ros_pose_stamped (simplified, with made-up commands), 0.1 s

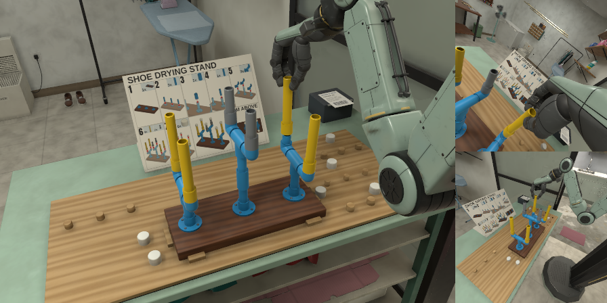R 584 -58 338, 10 2 -99, 99 6 10, 10, tips 20 42 147, 31 73 150, 7 69 149, -13 52 68. Base. Camera -80 436 695, 75 -37 -55, -47 -88 -6
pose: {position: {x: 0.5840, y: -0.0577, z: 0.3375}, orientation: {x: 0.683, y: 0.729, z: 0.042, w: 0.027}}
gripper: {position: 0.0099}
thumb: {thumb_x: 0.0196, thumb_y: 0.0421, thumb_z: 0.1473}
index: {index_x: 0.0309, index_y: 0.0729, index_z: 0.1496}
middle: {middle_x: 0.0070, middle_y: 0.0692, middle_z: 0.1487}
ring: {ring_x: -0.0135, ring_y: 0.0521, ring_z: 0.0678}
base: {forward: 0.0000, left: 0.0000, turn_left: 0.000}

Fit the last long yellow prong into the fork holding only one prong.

pose: {position: {x: 0.5841, y: -0.0587, z: 0.3275}, orientation: {x: 0.683, y: 0.729, z: 0.043, w: 0.028}}
gripper: {position: 0.0000}
thumb: {thumb_x: 0.0226, thumb_y: 0.0669, thumb_z: 0.1373}
index: {index_x: 0.0280, index_y: 0.0572, index_z: 0.1436}
middle: {middle_x: 0.0070, middle_y: 0.0588, middle_z: 0.1437}
ring: {ring_x: -0.0135, ring_y: 0.0514, ring_z: 0.0678}
